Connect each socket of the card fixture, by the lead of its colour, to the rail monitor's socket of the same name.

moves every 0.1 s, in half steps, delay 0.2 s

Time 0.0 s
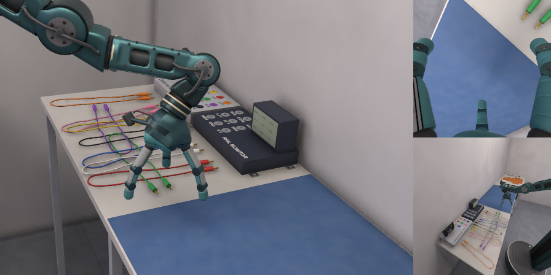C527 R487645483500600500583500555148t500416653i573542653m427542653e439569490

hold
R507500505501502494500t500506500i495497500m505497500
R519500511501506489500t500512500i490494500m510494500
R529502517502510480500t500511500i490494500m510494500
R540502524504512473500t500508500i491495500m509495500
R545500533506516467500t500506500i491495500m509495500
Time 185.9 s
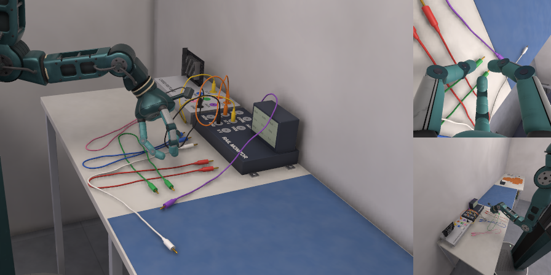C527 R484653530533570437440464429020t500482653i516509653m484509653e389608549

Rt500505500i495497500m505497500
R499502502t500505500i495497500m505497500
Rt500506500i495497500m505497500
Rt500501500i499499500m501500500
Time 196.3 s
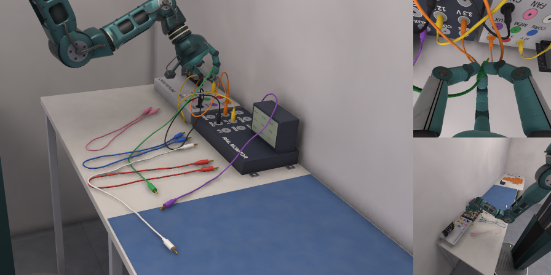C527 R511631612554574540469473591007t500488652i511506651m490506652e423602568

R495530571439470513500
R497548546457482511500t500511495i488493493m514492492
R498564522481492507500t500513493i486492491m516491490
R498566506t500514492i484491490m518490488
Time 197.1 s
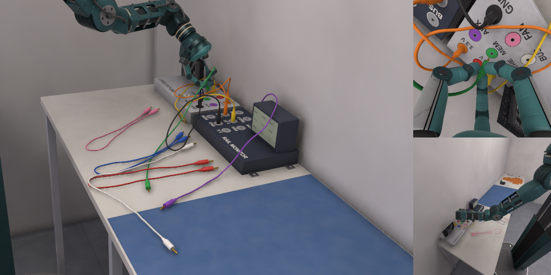C527 R509648633540592507439520576007t500488652i511506651m490506652e433588593

Rt500510495
Rm513492492
R500500500498500499500
R499502502495500497500t500511494i488493493
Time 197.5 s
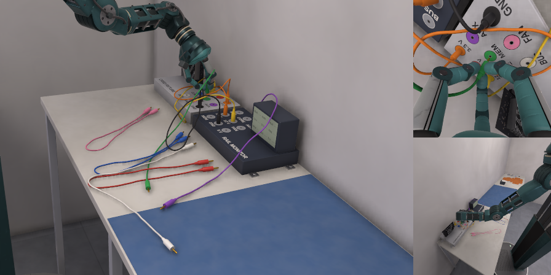C527 R509649633540592508439520576007t500488652i511506651m490506652e433588593

hold
R499504502
R500506500
R500508500
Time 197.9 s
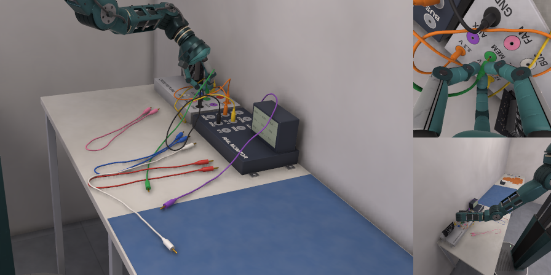C527 R509649634541591506439523576007t500488652i511506651m490506652e433587594

R500508500
R500510500
R500510500
R500510500
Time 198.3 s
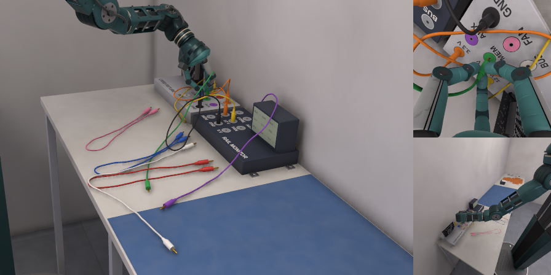C527 R509651634541591506439523576007t500488652i511506651m490506652e434587594

R498512499t500512494i486492492m516491490
R499516497t500514493i485491491m517490489
R501516498t500515492i483490489m519489487
R500516500
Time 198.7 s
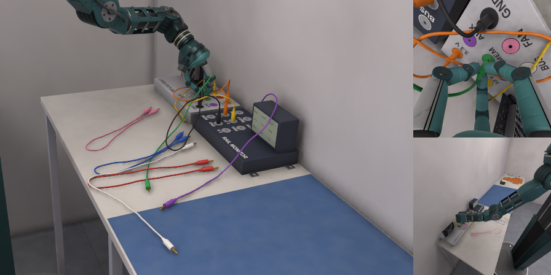C527 R508653634541591506439523576007t500488652i511506651m490506652e434586595

R500518500
R501520498
R501524498
R501526498
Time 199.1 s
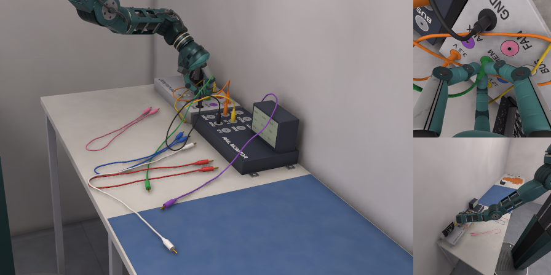C527 R508654634542591506439523576007t500488652i510506651m490506652e435585596

R501520498499500502500
R501520498
hold
hold
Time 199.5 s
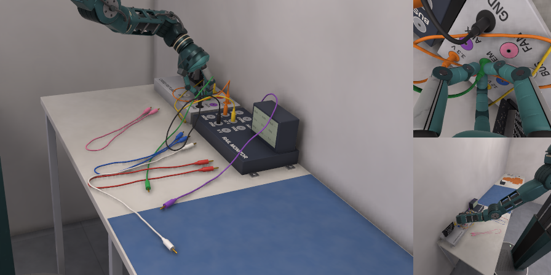C527 R508655634542591506439523576007t500488652i510506650m490506652e435584596

R501510498i484491490
R500502500500500500500t500508495i491495495m511494493
R500500500t500499499i501500500m500500498
Rt500493501i506504502m493504501
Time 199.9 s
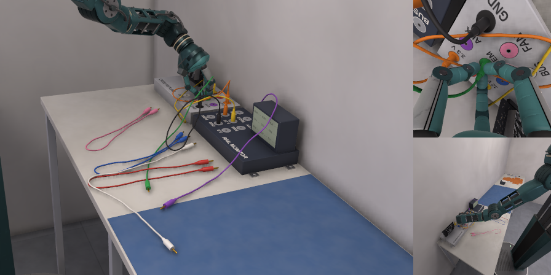C527 R509655634541591506439523576007t500488652i510506650m490506652e435585596

R497496498t500493501i507504502m492504501
R495488497t500494501i507504502
R492476497t500498500i503502501
R492464497i500500501m499500500
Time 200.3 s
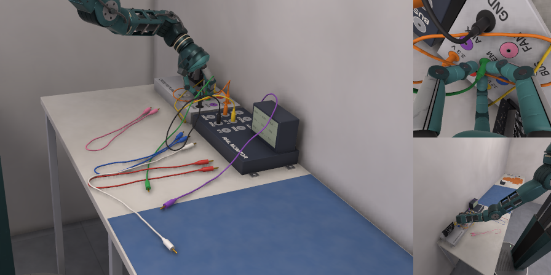C527 R508654633541591506439523576020t500481652i516509652m484509652e434586594

R484450492505500496500i499500500
R472442484513500492500
R461446472528502487500
R456452464540504483500
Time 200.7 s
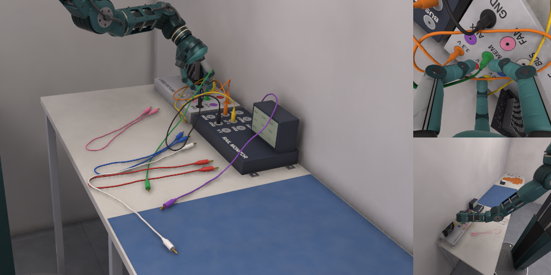C527 R506647633542590507439522576024t500480652i517510653m482510652e430590591

R455458459544506481500
R461466432549514484500
R468478398554526490500
R476488375555538495500
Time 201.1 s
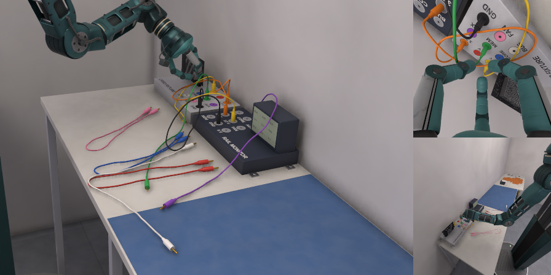C527 R497636626553580527443509582023t500480652i517510652m482510652e417603574

R482494369555544500500
R487500370556550503500
R488502371556556505500
R489500374557562504500
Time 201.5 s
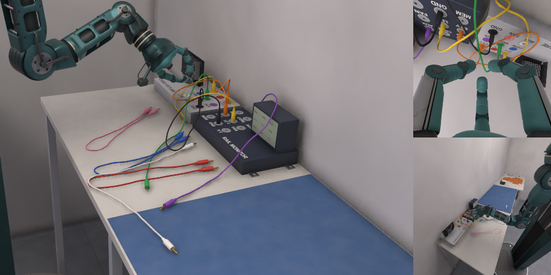C527 R492632598567561542469471591023t500480652i517510652m482510652e396608549

R491500378557566501500
R491500382557568501500
R493498386555568500500
R494498389554570497500
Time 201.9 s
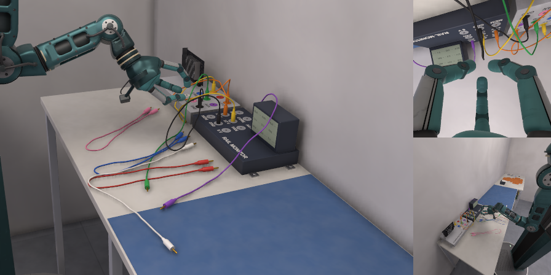C527 R490632571583547531510434574023t500480652i517510652m482510652e382607545

R494500391554570494500
R495498394553570492500
R495498394553570489500
R496496392552570486500
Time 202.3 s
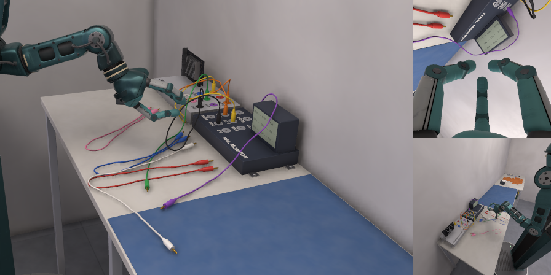C527 R489631546593537502535411528023t500480652i517510652m482510652e376606550

R495496390550570485500
R495498387550570482500
R495498382551570480500
R496496378550570478500
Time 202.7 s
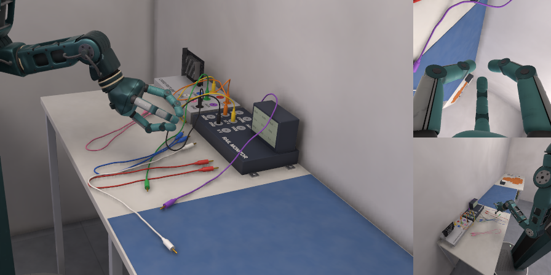C527 R487630522588533467526407475023t500480652i517510652m482510652e380606556

R496496374548568474500
R494500370546564473500
R491506370544560476500
R493534393546554484500
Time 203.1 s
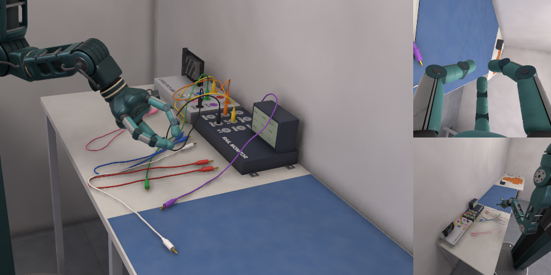C527 R486630494570537439486423438023t500480652i517510652m482510652e391608554

R498572422549544494500
R499588457545530501500
R499584483538520503500
R499568497530514505500
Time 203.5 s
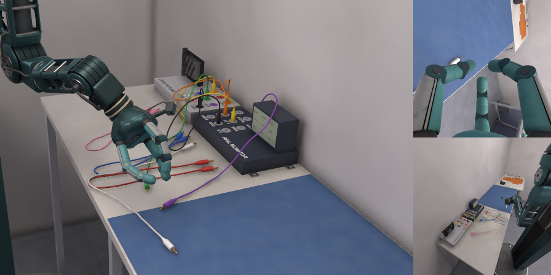C527 R484638474552551432457447427023t500480652i517510652m482510652e400608547

R500550500521510504500
R500528500512504503500
R500510500
hold
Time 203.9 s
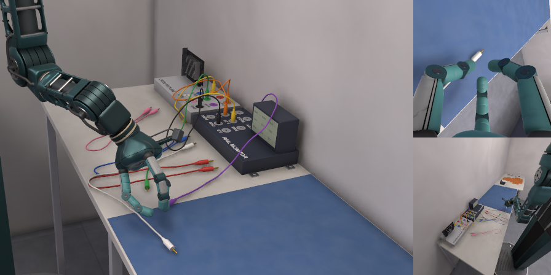C527 R484655472542569440449464422023t500480652i517510652m482510652e406608541

hold
hold
R507504490t500501500i499500500m501499500
R513512480t500502499i497498499m503498499
R518518471t500506498i492496497m507496497
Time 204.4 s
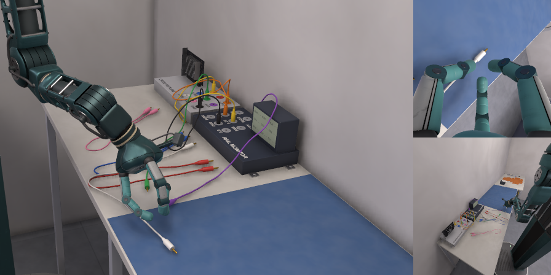C527 R484655472541569441449464422023t500480652i517510652m482510652e406608540

R521520468500502500500t500501500i498499500m501499500
R519524471t500499501i502501501m498501501
R514526478
R509522487m498501501
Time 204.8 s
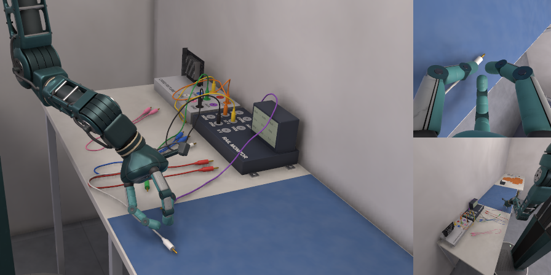C527 R488659465541569441448464422015t500483651i513507651m486508651e412606534

R504520493
R501516498
R500512500
R500508500
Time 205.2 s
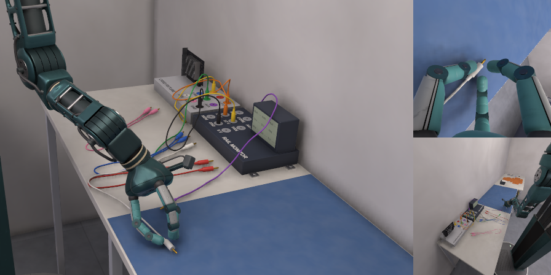C527 R490664463541569441448464422020t500482652i515509652m484509652e414605532

R500508500t500502500i498499500m502499500
R499508502t500504500i496498500m504498500
Rt500504500m504498500
R498508499t500504500i496498500m504498500
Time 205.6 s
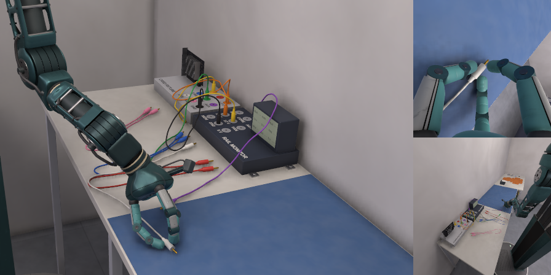C527 R490666463541569441448464422019t500483652i515509652m484509652e414605531

R498508499t500502501i496498500m500500499
Rt500501499i497498498m504498498
Rt500504498i494496496m508495496
Rt500504497m509495496
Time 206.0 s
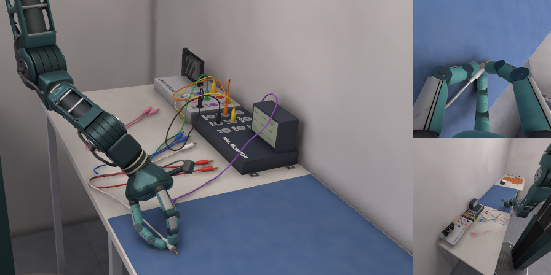C527 R490666463542569440448464422010t500487652i510506652m487508652e414605531

Rt500505498i496497498
R498498499
R497488501
R499476502500498500500t500504498i501500500m506497497
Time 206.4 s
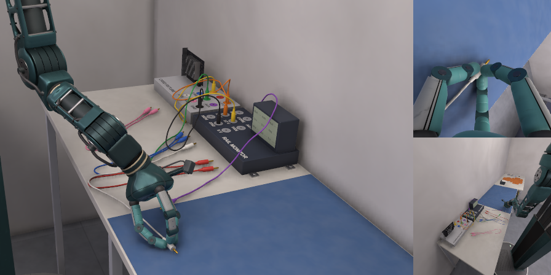C527 R490666463541569441448464422005t500487651i505503649m488507652e414605531

R501466506500496500500t500502499i503502502m503498499
R504460517499490502500m502499499
R506458530499486502500
R511460545500480500500
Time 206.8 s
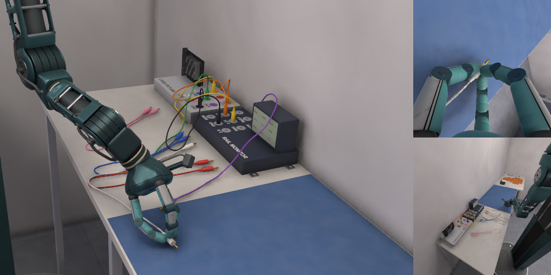C527 R490661464542569442450464421006t500487652i506503650m488507652e413605533

R518464557500474500500t500503499m504498499
R522468569500470500500
R525470578500466500500
R524472587500462500500
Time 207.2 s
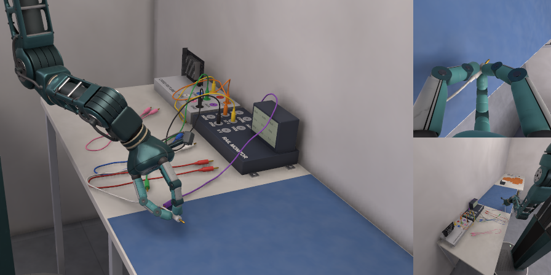C527 R493652475551569449464463414007t500487652i507504651m488507652e411606536

R524472592500460500500
R521478597503456499500t500504498i499500499m504497497
R518484597503454499500i499499499m505496497
R516490596500452500500t500505498i498499499m506496497
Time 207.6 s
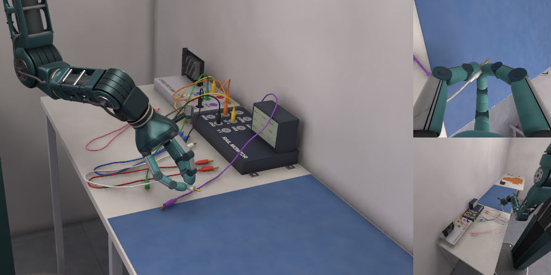C527 R499646494563569465490463408007t500487652i507504651m488507653e410607540

R515496598500450500500t500504498m505497497
R514500600502452501500t500503499i501500500m504497498
R514504600502452501500t500502499i502501501m503498498
R514508600500452500500
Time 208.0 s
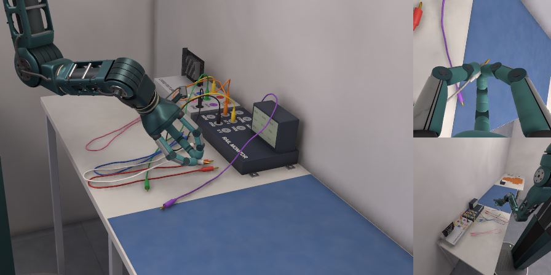C527 R502644516571569490523464410005t500487652i505503649m488507652e410607542

R515514598500454500500
R517518592500458500500
R519520584502462501500t500503499
R524520573502470501500
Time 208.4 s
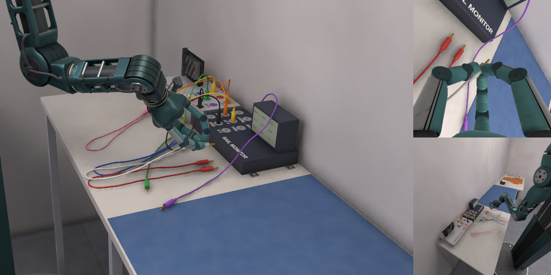C527 R505646536571570512549464421006t500487652i507504650m488507652e413607543

R529518562500478500500
R535516549501484498500t500504498i499499499m504497498
R535514537501490498500t500503499i500500499m503497499
R530516527500496500500i501500500m503497499
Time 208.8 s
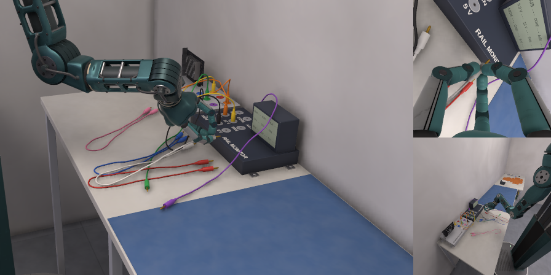C527 R510651553566570528566464434006t500487652i507504650m488507652e420605543

R522518517500498500500
R512518510500498500500m503497498
R505516503
R500512500502500497500
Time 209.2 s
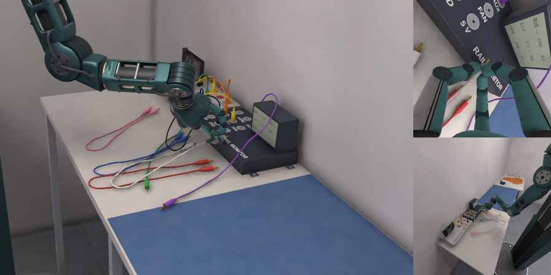C527 R517654559565569531569464437006t500487652i507504650m488507653e427603544

R498508499503500495500t500502499m502498499
R498506499504500493500t500501500m501499500
R500508500504500493500t500499500m499500500
R498510499503500492500t500498500i501501500m499501500
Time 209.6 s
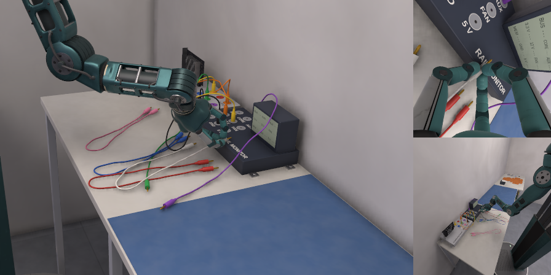C527 R517657560566568532569463437006t500487652i507504650m488507652e427603543

R498512499503500492500t500498500i502501500m498501500
R498512499t500497500i503502500m497502500
R500510500501500498500
hold
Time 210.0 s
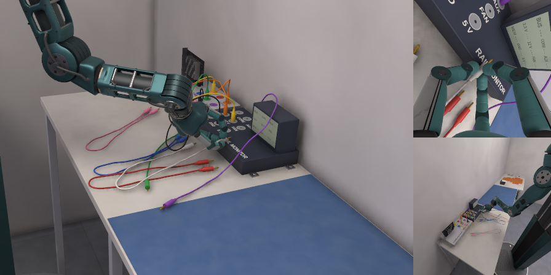C527 R517658559570562534566460436012t500485653i511506651m486508653e425604543

hold
R497502501i498499499
Ri497498499
hold
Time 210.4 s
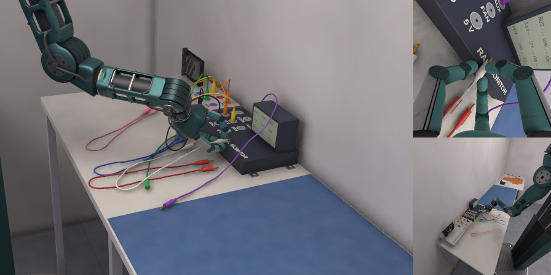C527 R517659559571562535566460436016t500483652i513507651m484509652e425604543

Ri496498498
hold
Rt500503500i502501501m502499500
Rt500505500m504497500
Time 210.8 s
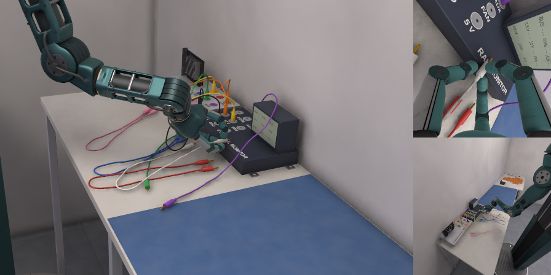C527 R517659559571562535566460436016t500483652i513507651m484509652e424604543

Rt500505500i503501501
Rt500505500i502501501m505497500
Rt500501499i500500501m502499499
Rt500505497i492495496m508495495
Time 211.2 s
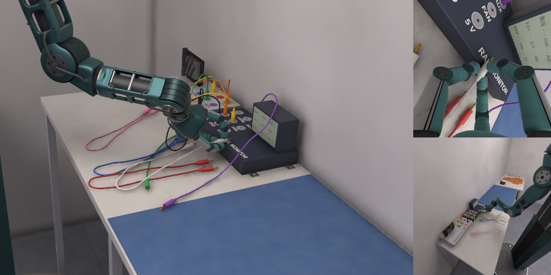C527 R517659559571562535566460436013t500488653i515509652m488507653e424604543

Rt500510494i485491492m515492491
Ri487492492m513493492
Rt500510495i487492493m513493492
R500502500t500511494i486492492m515492491
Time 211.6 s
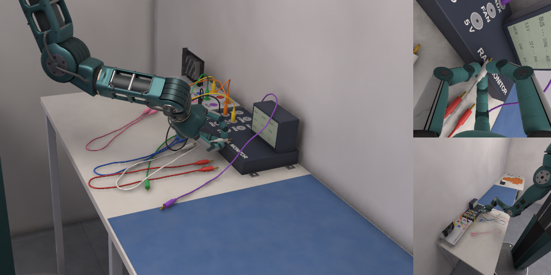C527 R517658560571562535566460436009t500489652i513508651m489506652e425604543

Rt500512494i484491491m516491490
R500500500t500513493i484490490m517491489
R500496500m517491489
R498492499m517491489
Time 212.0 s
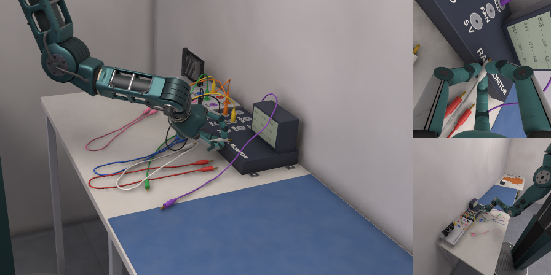C527 R517658560571561535566460436008t500490651i513507651m490506652e425604543

R500484500
R500470500
R499454502499498497500
R496444502490492479500
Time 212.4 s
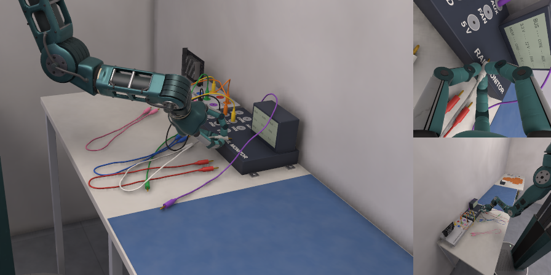C527 R517656559571562534566460436007t500490651i512507651m490506651e424604543

R496440502478484460500
R494438506467474445500
R495438511457464438500
R500446522451458440500
